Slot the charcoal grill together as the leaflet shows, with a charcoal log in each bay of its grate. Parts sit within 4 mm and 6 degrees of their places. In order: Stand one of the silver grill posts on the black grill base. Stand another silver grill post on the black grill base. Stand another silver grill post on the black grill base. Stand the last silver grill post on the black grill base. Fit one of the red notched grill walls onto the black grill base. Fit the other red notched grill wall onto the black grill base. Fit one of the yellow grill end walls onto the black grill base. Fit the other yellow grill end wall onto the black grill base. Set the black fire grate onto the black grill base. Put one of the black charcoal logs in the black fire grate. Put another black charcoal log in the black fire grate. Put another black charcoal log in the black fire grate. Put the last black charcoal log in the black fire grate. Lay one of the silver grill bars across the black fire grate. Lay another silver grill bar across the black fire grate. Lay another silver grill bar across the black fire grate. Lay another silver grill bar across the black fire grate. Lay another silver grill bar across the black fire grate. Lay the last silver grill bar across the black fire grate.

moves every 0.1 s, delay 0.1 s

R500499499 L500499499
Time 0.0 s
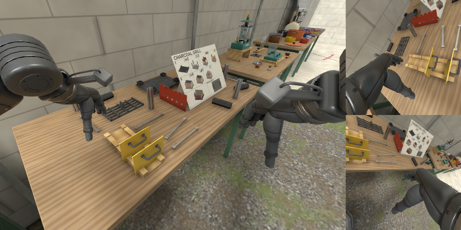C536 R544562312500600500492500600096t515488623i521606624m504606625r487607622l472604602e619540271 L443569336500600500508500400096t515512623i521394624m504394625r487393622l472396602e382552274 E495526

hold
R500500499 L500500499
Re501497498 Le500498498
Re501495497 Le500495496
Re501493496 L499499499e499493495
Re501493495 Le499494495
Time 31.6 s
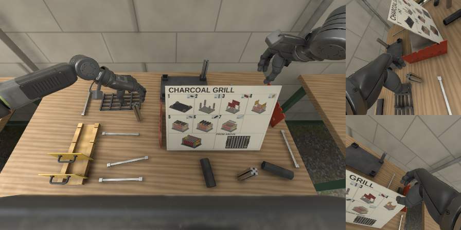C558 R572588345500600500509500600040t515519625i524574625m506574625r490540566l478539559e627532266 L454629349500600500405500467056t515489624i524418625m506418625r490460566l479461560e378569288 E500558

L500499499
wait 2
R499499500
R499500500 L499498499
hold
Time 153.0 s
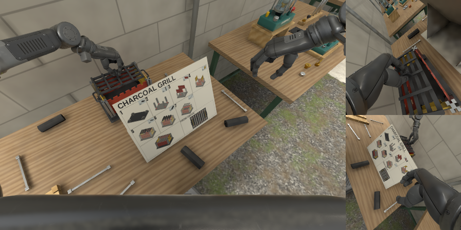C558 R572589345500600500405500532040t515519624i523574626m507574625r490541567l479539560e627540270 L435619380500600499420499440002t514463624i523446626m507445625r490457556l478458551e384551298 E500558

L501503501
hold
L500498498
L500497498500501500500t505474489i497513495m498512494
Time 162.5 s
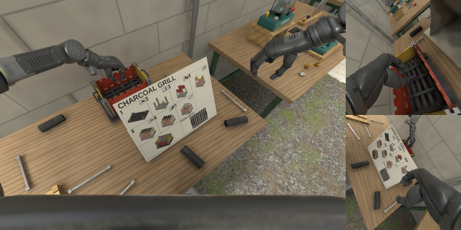C558 R572589345500600500405500532040t515519624i523574626m507574625r490541567l479539560e627541270 L434627380504600504424506435017t514470625i524438626m505438625r490458557l478459552e383556297 E500558

L468487488496484504500t500517500i500482500m501482500r500501507l501502505
L464491487495481504500t500515500i500485500m501485500
L461495487495480504500m500492500
L461497487494480503500i500496499l500500501e489487485
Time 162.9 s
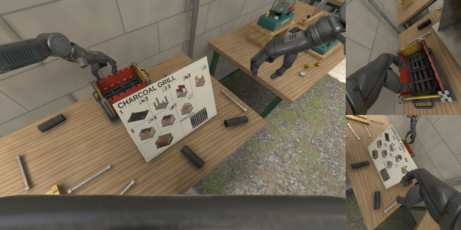C558 R572588345500600500405500532040t515519624i523574626m507574625r490541567l479539560e627540270 L422620376499600499438499421059t515490625i524416626m506416625r490459564l478461558e377548291 E500558

L461500487494480503500m500499500e491487487
L463502487494481503500e492491488
L462506487494481503500l501500501
L462508488494480502500
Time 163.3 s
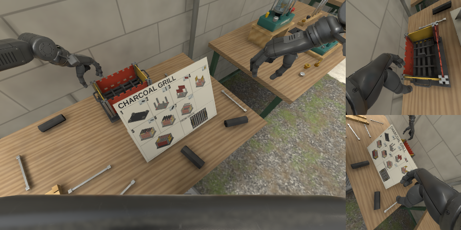C558 R572589346500600500405500532040t515519624i523574626m507574625r490541567l479539560e627541270 L407621371496599490462490408067t515495625i524412625m506412625r490459565l478461559e373544285 E500558

L461510488493480502500
L461510488493480501500
L461510487493480501500
L462510487494480500500
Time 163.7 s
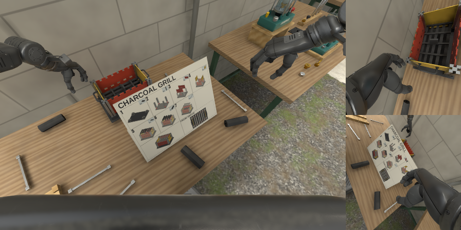C558 R572588346500600500405500532040t515519624i523574626m507574625r490541567l479539560e627540271 L392625366498598480488480403067t515495625i524412625m506412625r490459566l479461560e371544282 E500558

L463512487494480500500
L463513488494480500500
L464516488493481499500
L465518489494481498500
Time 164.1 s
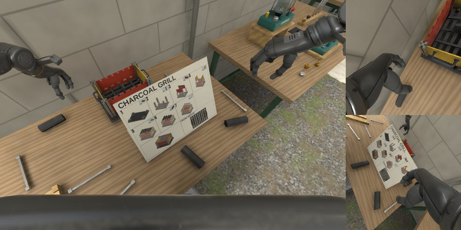C558 R572588346500600500405500532040t515519624i523574626m507574625r490541567l479539560e627541271 L377630361505596472515472405067t515495625i524412625m506412625r490459566l479461560e370546280 E500558

L466521489494480498500
L466521489494480498500
L467522488494481498500
L468522488495482498500
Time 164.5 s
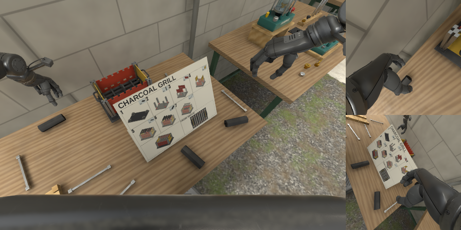C558 R572588346500600500405500532040t515519624i523574626m507574625r490541567l479539560e627541271 L364638357516593467539463416067t515495625i524412625m506412625r490459566l479461560e371551281 E500558

L473522490496484498500
L479521492497488498500
L487519495498492499500
L493515497
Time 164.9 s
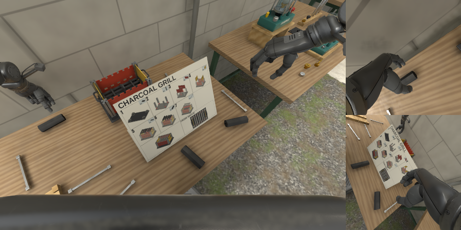C558 R572588346500600500405500532040t515519624i523574626m507574625r490541567l479539560e627541271 L353647353527590465554456428067t515495625i524412625m506412625r490459566l479461560e374558285 E500558

L498509499500499500500
L499504499
hold
hold
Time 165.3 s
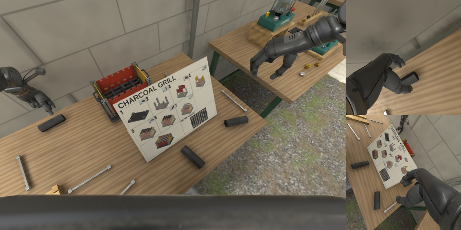C558 R572588346500600500405500532040t515519624i523574626m507574625r490541567l479539560e627541270 L351652353528589466557455431067t515495625i524412625m506412625r490459566l479461560e376562286 E500558

hold
L502502498t500497500i500506500m500505500
L503506497
L505513494i500506500m500505500
L506518492500499500500t500497500i500505500m500505500
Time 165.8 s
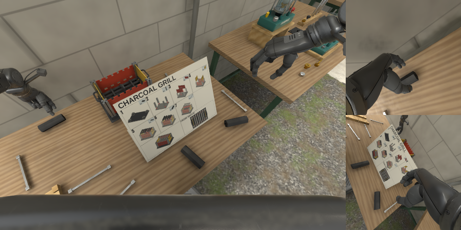C558 R572588346500600500405500532040t515519624i523574626m507574625r490541567l479539560e627540271 L351653352528590466557455431062t515493625i524417625m506416625r490459566l479461560e376562286 E500558

L507520490i500505500m500505500
L506518491t500497500i500505500m500505500e501504500
L504512494t500497500i500505500m500505500
L502505497t500497500i500505500m500505500
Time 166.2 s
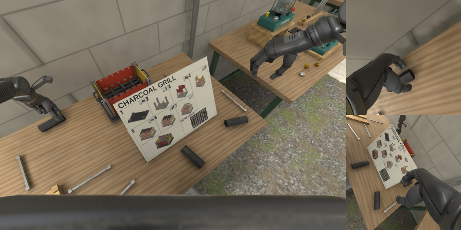C558 R572588346500600500405500532040t515519624i523574626m507574625r490541567l479539560e627541271 L354661349529589466557455431053t515490625i524423625m506421625r490459566l479461560e376565286 E500558

L501501498t500496500i500505500m500505500
Lt500496500i500504500m500505500
Lt500495500i500504500m500505500
Lt500495500i500504500m500505500
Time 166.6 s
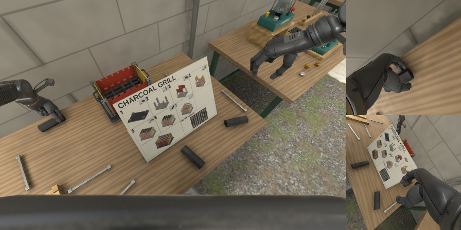C558 R572588346500600500405500532040t515519624i523574626m507574625r490541567l479539560e627540271 L354662349529589466557455431043t515486625i524429625m506428625r490459566l479461560e376565286 E500558

Lt500494500i500504500m500505500
Lt500494500i500504500m500505500
Lt500494499i500504500m500506499
Lt500499499i500505500m500501499
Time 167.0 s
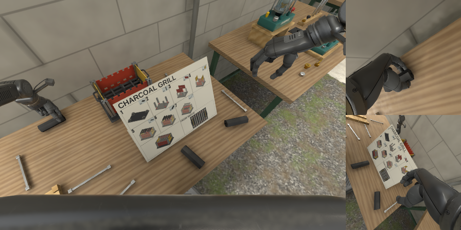C558 R572588346500600500405500532040t515519624i523574626m507574625r490541567l479539560e627540271 L354662349529589466557455431032t515480625i524433625m506433626r490459566l479461560e376565286 E500558

Lt501492498i499502499m500503498l500500499
Lt501485497i499504498m500506497r500500497l500500498
Lt502479496i499506498m500509497l501500497
Li499508498r500500497
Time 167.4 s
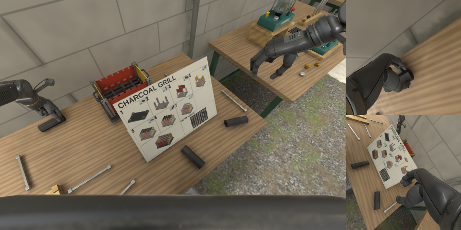C558 R572588346500600500405500532040t515519624i523574626m507574625r490541567l479539560e627540271 L354662349529589466557455431030t515478624i524434625m507434625r490459564l479461558e376565286 E500558

Lt501482496r500500497l501499497
hold
Lr500500497l500500498
L500498499r500499497l500500498
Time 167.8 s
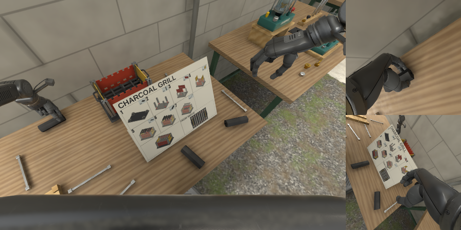C558 R572588346500600500405500532040t515519624i523574626m507574625r490541567l479539560e627540271 L354662349529589466557455431029t515478624i524434625m507434625r490459561l479460555e376565286 E500558

L501496499
L502492499500501500500r500499497l500499498
L505486500500504500500
L511479502500508500500
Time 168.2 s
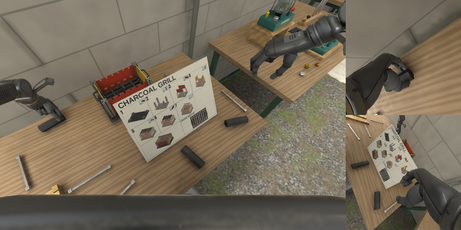C558 R572588346500600500405500532040t515519624i523574626m507574625r490541567l479539560e627540270 L355661349528589465556455431029t515478624i524434625m507433625r490458558l478460553e376564286 E500558

L518473504501512500500r500499499l500499499
L524470505501516500500
L528469506501519500500
L530470507500520500500
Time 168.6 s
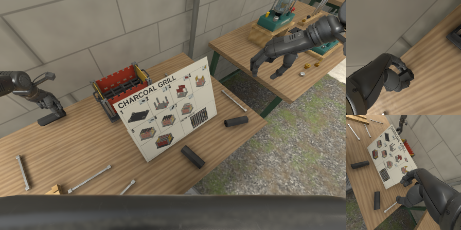C558 R572588346500600500405500532040t515519624i523574626m507574625r490541567l479539560e627540270 L362651350522590462543456421029t515478624i524434625m507433626r490458557l478459551e372558283 E500558

L530470507500520500500
L531470507501521499500
L531471506501521499500e500485501
L532474506501520499500
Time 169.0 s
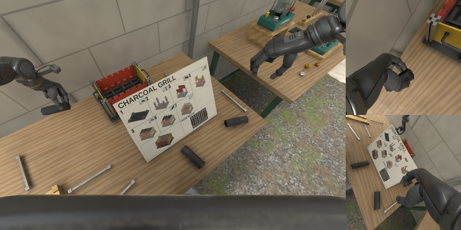C558 R572588346500600500405500532040t515519624i523574626m507574625r490541567l479539560e627541270 L373640353511590458519457412029t515478624i524434625m507433626r490458556l478459551e371552281 E500558

L535475507501521499500
L536478507500521500500
L536478507500521500500
L536478507500520499500
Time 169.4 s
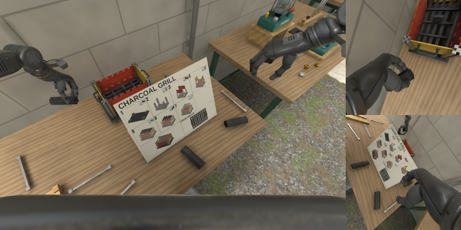C558 R572589346500600500405500532040t515519624i523574626m507574625r490541567l479539560e627541271 L386632356499591458493458410029t515478624i524434625m507433626r490458556l478459551e372549283 E500558

L537479507501520499500
L537480507501521499500e510491512
L537480507500521499500
L537482507500520499500
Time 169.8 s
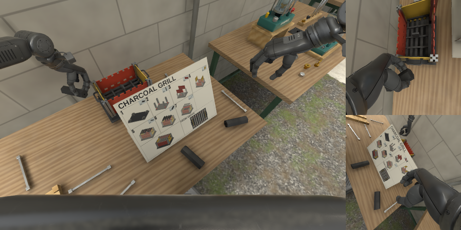C558 R572589345500600500405500532040t515519624i523574626m507574625r490541567l479539560e627540270 L400624360488591460468459415029t515478624i524434625m507433626r490458556l478459551e375546287 E500558

L538486507500520499500
L539490507500521499500
L540492507500521499500
L538495507501519499500e519499519
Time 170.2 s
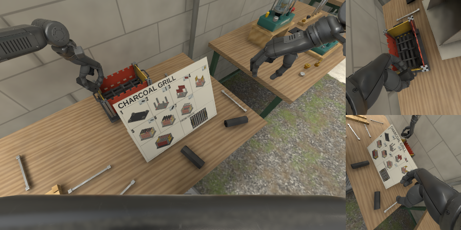C558 R572589345500600500405500532040t515519624i523574626m507574625r490541567l479539560e627541270 L415619363478591465445459428029t515478624i524434625m507433626r490458556l478459551e380544294 E500558

L535499506501518499500e519500518
L527506504500515499500e517505516
L518513501500510499500e512508511
L508519499500505500500
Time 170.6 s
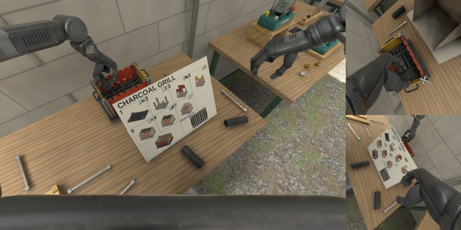C558 R571588345500600500405500532040t515519624i523574626m507574625r490541567l479539560e627541270 L427619365472591471429460442029t515478624i524434625m507433626r490458556l478459551e387544301 E500558

L502521498501503500500
L499516497
L498510498
hold
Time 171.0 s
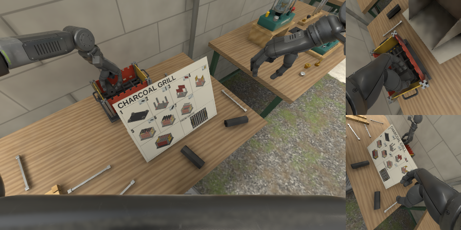C558 R572588345500600500405500532040t515519624i523574626m507574625r490541567l479539560e627540270 L428627365471592472427460445029t515478624i524434625m507433626r490458556l478459551e389548302 E500558

L499500499
L500499499
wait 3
L499499499
L499500498
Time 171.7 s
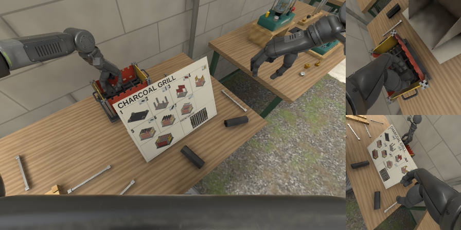C558 R572588345500600500405500532040t515519624i523574626m507574625r490541567l479539560e627540270 L428628365471592472427460445029t515478624i524434625m507433626r490458556l478459551e389549302 E500558

L498504498
L497509497501499500500
L496517497
L495523496
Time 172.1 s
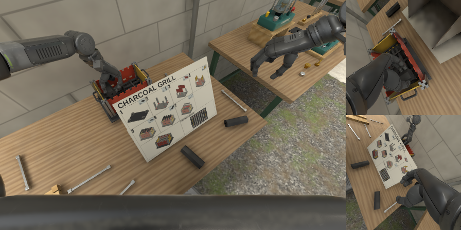C558 R572588345500600500405500532040t515519624i523574626m507574625r490541567l479539560e627540270 L427631365471592473427461444029t515478624i524434625m507433626r490458556l478459551e389550302 E500558

L496525496
L496522496e502509501
L498516497501500500500
L498510497t502483496m499510496
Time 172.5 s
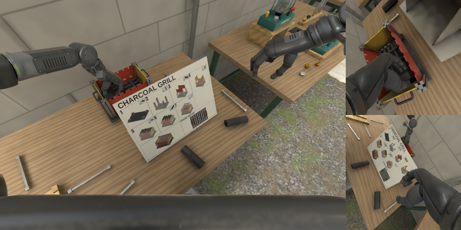C558 R572588345500600500405500532040t515519624i523574626m507574625r490541567l479539560e627540270 L426640363471592473427461444029t515478624i524434625m507433626r490458556l478459551e389554302 E500558

L500505498
L499501499
hold
hold
hold
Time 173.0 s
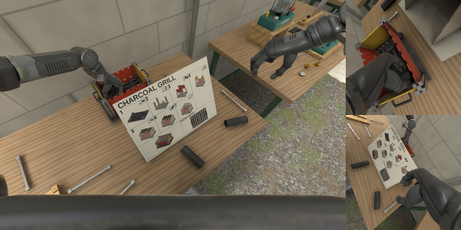C558 R572588345500600500405500532040t515519624i523574626m507574625r490541567l479539560e627540270 L426643363471592473427461444029t515478624i524434625m506433625r490458556l478459551e389556302 E500558

L500499499t501491498i500504499m499505498
Lt499500500i500501500m500501500
Lt500501500i500499500m500499500
Lt500501500i500498500m500498500
Lt500501500i500497500m500497500
hold
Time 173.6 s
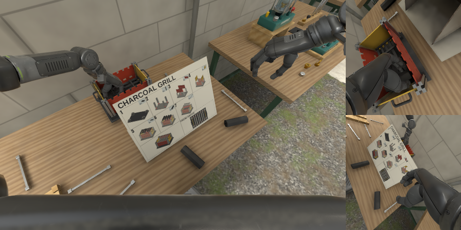C558 R572588345500600500405500532040t515519624i523574626m507574625r490541567l479539560e627540270 L426643363471592473427461444033t515480624i524432625m506432626r490458556l478459551e389556302 E500558

Lt501500500m500499500
Lt500498500i500498500m500498500r500501502l500501501
L500496500r500502506l501502506
L502492501r500500505
L504487503r500501503l500501503
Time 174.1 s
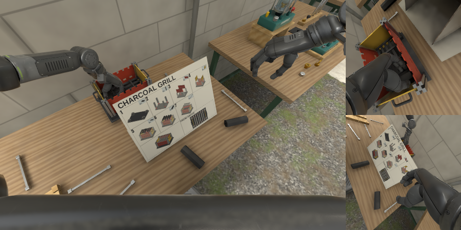C558 R572588345500600500405500532040t515519624i523574626m507574625r490541567l479539560e627540270 L426642363471592473427461444035t515479624i524429625m506429626r490459560l478460555e389555302 E500558

L505482504r500500502l500500502
L506480504r500500502l500500502
L506480504r500500502
L504485503r500500502l501500502
